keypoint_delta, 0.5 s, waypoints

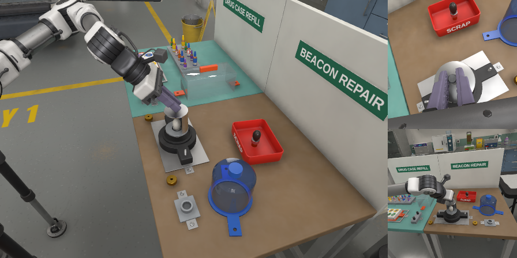R -47 399 533, 66 75 3, 4 0 -100, 13. Camera 1322, 1 68 74, 100 -1 0

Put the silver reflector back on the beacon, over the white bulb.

R500507500500500495499500505
